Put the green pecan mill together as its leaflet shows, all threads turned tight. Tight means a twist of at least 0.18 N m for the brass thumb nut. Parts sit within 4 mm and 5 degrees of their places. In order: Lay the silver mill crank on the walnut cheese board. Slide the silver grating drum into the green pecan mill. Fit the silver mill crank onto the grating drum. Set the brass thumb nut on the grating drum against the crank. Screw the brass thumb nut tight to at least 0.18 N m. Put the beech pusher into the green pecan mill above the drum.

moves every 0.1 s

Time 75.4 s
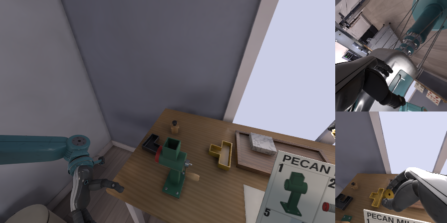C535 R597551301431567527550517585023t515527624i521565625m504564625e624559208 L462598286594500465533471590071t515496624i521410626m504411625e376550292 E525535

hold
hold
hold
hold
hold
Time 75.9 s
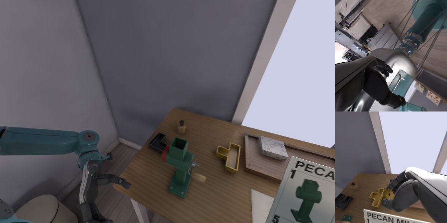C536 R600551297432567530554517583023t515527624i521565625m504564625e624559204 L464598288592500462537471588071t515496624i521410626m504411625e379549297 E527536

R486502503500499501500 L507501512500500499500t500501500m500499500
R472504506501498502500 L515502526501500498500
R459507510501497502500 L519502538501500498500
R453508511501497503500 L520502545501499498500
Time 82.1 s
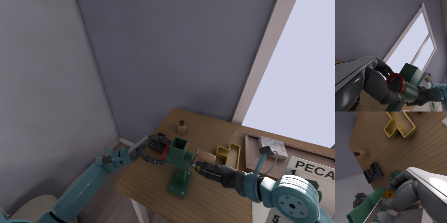C536 R525598313410500543515594531023t516527624i521565625m504564624e586606223 L495598327590500457460534415053t516488624i521420625m504420625e412612263 E527536

R500500501501500500500t501504500i500498500m500499500 L502500499498500501500
R500500501502500499500t500500501i500500501m500500501 L502500499495500502500t498479497
R500500501505500498500t500499500i500501500m500501500 L502501500487501506500
R499500501509500496500t500499500i500502500m500502500 L502501500478501511500
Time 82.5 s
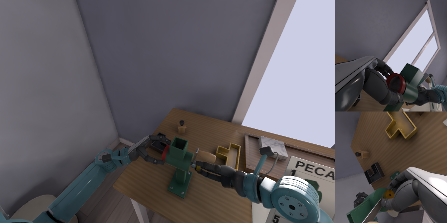C536 R525598313410500543516593534025t516525625i521566626m504565625e586606222 L496598327590500457458525413053t513488624i522420625m504420625e408610264 E527536

R499500500513500494500t500498499i500503499m500502499 L502501500468500516500
R500500500515500493500t500496500i500504500m500504500 L502501500461500518500t502479497m501509498e443445541
R501500500516500493500 L502501499457500520500
R501500500517500492500t500498500i500503500m500503500 L502501499455500521500
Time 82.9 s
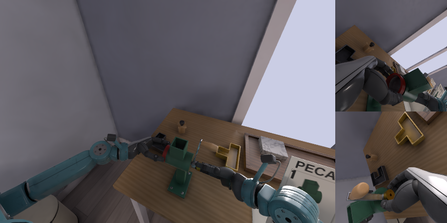C536 R525598314410500543525581553032t516522624i521569625m504569625e585608217 L496598327590500456458467415053t513488624i522421625m504420625e387589280 E527536

R501500499518500492500m500502500 L501501499454500522500
R501500499519500492500t499501500 L501501499453500523500
R500500499519500492500 L501501499452499523500t503478497
R500500499518500492500e500502487 L501501499452500523500
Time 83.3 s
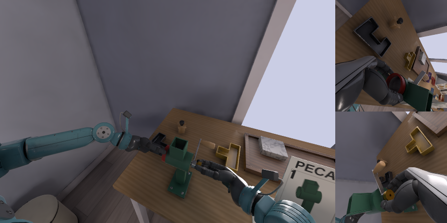C536 R525598313410500543534560572034t515522624i521571625m504571625e584610211 L496598327590499457479412458053t513488624i522421625m504420625e385569299 E527536

R500500499518501492500m500501501 L501501499452500523500
R500501499518500492500 L501501499453501523500
R500500500518500492500 L501500499453501523500
R500500500518500492500 L501500499452501523500
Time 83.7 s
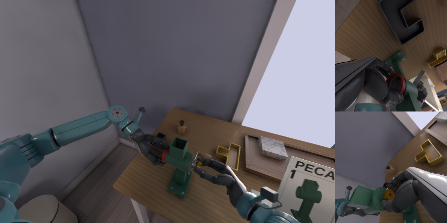C536 R525598313410500543541534585034t515522625i521571625m504572626e584610207 L496598327590499457511404526053t515488624i522421625m504420625e398574309 E527536

R500501499517500492500 L501500499455501521500
R501501499515500493500 L501500499461501518500
R500501500511500495500 L501500499473501513500
L501499500487501507500
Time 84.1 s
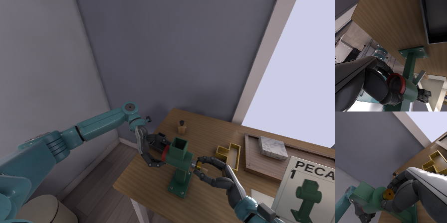C536 R525598313410500543543511590034t515522625i521571625m504572626e585610205 L496599327590499457533437570053t515488624i522421625m504420625e409578315 E527536

hold
L501500499
Lt503477497m500509498
Rt500506500i500496500m500494500
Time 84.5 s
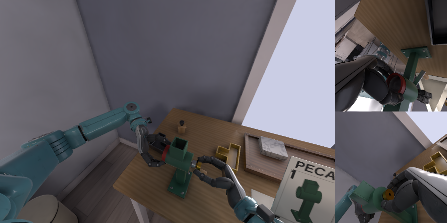C536 R525598313410500543543510590034t515523625i521571625m504572626e585610205 L496598327590500456535440572053t515488624i522420625m504420625e410578316 E527536

hold
Ri500496500m500494500
Rt500502499i500499500m500499499
R501500500t501507498i500497499m500499499 L501500500500500500500
Rt501511497i500495499m500498499
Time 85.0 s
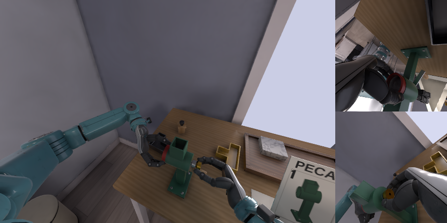C536 R525598313410500543543510590025t515526624i521567625m504566625e585610205 L496598327590500457535440572053t516488624i522420625m504420625e410578316 E527536

R501500500498500501500t501514497i500493498m500497499 L501500500506500497500t501478497
R501500501493500503500t501515496i500492498m500496499 L501500500518500492500
R501500501488500506500t502516496i500492498 L501500500530500486500
R501500501484500508500i500491498m500495499e499501504 L501500500540500481500
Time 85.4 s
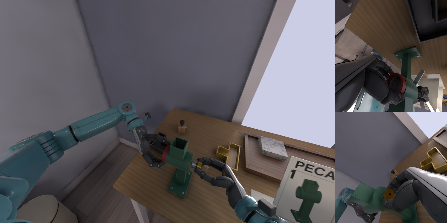C536 R525598313410500543542524588023t514527624i521566625m504565625e585610206 L496598327590499457523416550053t517488624i521420625m504420625e405577313 E527536

R501500501482500508500i499492498 L501500500546500479500
R501500501481501508500t503514496i499493498 L501500500548500478500
R501500501481501509500t503513497m500497499 L501500500548500478500t499478496
R501500502481500509500t503511498i500495499m500498499e502497512 L501499500548500478500
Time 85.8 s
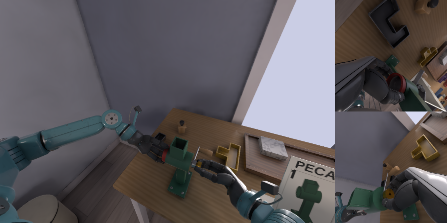C536 R525598313410500543537551577023t514527624i521566625m504564625e583611208 L496598327590500456491402482053t517488624i521420625m504421625e391572304 E527536

R502500502481500509500t502510498 L501499500547500477500
R502501501481500509500i500496499 L501499499547500477500t497478497
R501501501481500509500t502510498i500497499m500499499 L502499499547499477500
R502500501481500508500t502509498i499498499 L502499499546499477500
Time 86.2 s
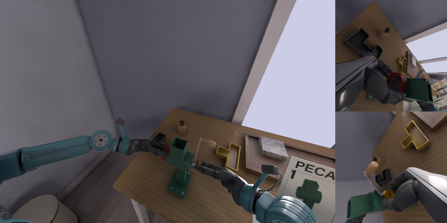C536 R525598313410499543528575560024t514526625i521565625m504564625e584609214 L496598327590500456464444426053t516487624i521420625m503420625e383573293 E527536

R502501501481500508500t503508499 L501500499545499478500
R502501501482500508500t503509498 L501501499544499479500
R502501501483501507500t503511497i500496499 L501501499542500479500
R501501502484501507500 L501501499539500481500
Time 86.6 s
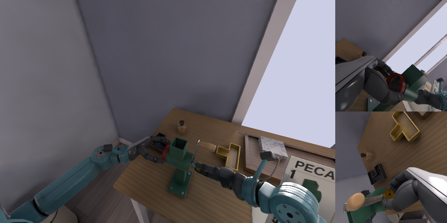C536 R525598313410500543519590539024t514526624i521566625m504565625e585608220 L496598327590501457457510410053t515488624i521420625m504420625e398603269 E527536

R502501502487500506500 L502501499531500484500
R502501501493500503500t503512497i500495499m501498499 L502501500517500490500
Rt503514497i500494499m501497500
Rt503515497
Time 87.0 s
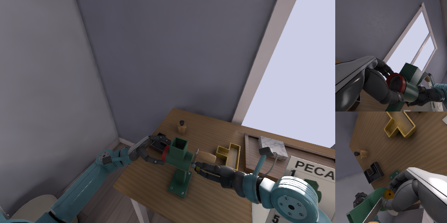C535 R525598313410500543515594531023t514527624i521565625m504565625e584607222 L496598327590500457460534415053t516488624i521420625m504420625e411612264 E527536

Rm500497499
Rt502509498i499496499m500498499
Rt501502500i500499500m500500499 L502500500497501501500
R501501502502500499500t500499500i500501500m500501500 L502500500492501503500
R501501502507500497500t500499500i500502500m500502500 L502501500483500507500
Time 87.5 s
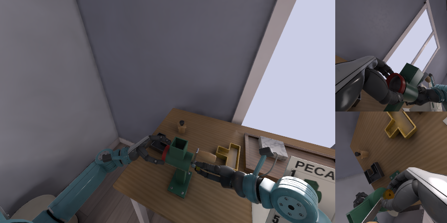C536 R525598314410500543516593534026t514524625i521566625m504565625e584607222 L496598327590500457458526413053t514488624i522420625m504420625e409611264 E527536

R501501501511500495500t500499499i500503500m500503500 L502501500473500512500
R500500500514500493500t500499499i500503500m500503500 L501501500464500516500e446456532
R500500499516500492500t500498499m500503500 L502501500458500519500
R500500500517500492500t500498500e502502487 L502501499456500520500
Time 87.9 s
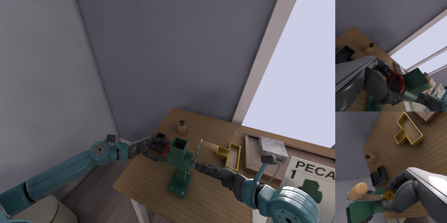C536 R525598313410501543525581552031t514522624i521569625m504569625e584608218 L496597327590500456458469415053t514488624i522420625m504420625e390593277 E527536

R500500500517500493500i500501500 L502501499455500521500
R501500500518500492500t501500500i500501500m500502500 L502501499453500522500
R500500499518500492500i500502500 L501501499452500523500
R500499499518500492500t501501500 L501501500452500523500t503478497
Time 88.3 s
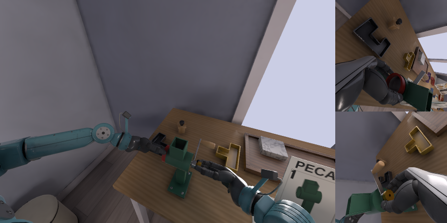C536 R525598313410500543534561571034t515522624i521570625m504571625e584610212 L496598327590499457478413457053t513488624i522420625m504420625e384569297 E527536

R500499499518500492500 L501501500453500523500
R500500499519500492500 L501501499453500523500
R500500500519500492500 L501501499452501523500
R500501500518500492500 L501501499452501523500
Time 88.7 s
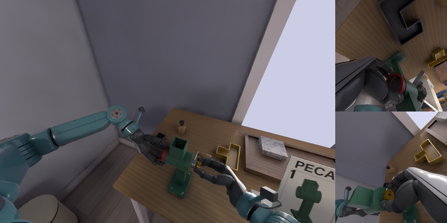C536 R525598313410500543540535585034t515522624i521571625m504571625e584610207 L496598327591500458511403524053t515488624i522420625m504420625e395573307 E527536

R500500500518500492500 L501500499453501522500
R500500499516500492500 L501500499458501520500
R500501499513500494500 L501500499465502516500
R500500500508500497500 L501499499478502510500
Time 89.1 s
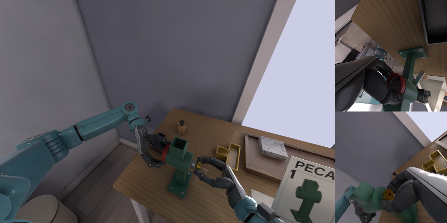C536 R524598313410500543543511590034t515522624i521571625m504571625e585610205 L496599327590500457533437570053t515488624i521420625m504420625e408577315 E527536

hold
R500500500
R500500499500500500500
R500500500
R500500500
Rt500505500i500496500m500496500 L501500500500500500500
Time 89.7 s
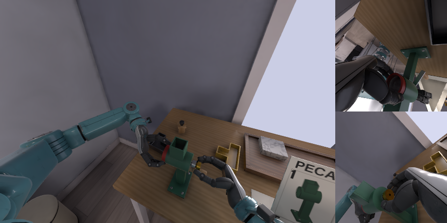C536 R525598313410500543543510590034t515522624i521571625m504571625e585610205 L496599327590500457535439572053t515488624i522420625m504420625e410578316 E527536

hold
Ri500496500
Rt500501500i499500500m500501500
Rt501508498i500496499m500499500
Rt502517495i500491497m500496498
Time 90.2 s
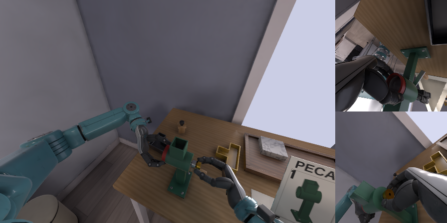C536 R525598313410500543543510590027t515526624i521567625m504568625e585610205 L496599327590500457534440572053t515488624i522420625m504420625e410578316 E527536

Rt502522493i500487496m500494498
hold
R501500501498500501500t502520494i499487496m500495499 L501500500505500497500
R501500501493500503500 L501500500516500492500
